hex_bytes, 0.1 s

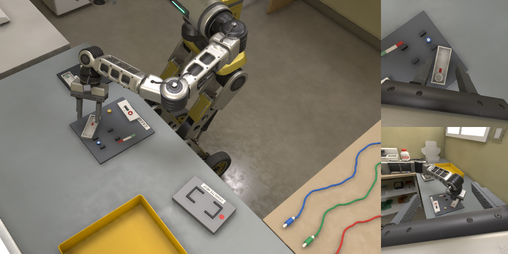R -245 811 1127, 29 19 -94, -90 -28 -34, 110. L -258 1077 845, -9 89 -44, -98 0 18, 50. Base. Camera 1141, 6 79 61, 100 -8 0

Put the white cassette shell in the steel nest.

8008008008008008000007E27F98418008008008BD800800800
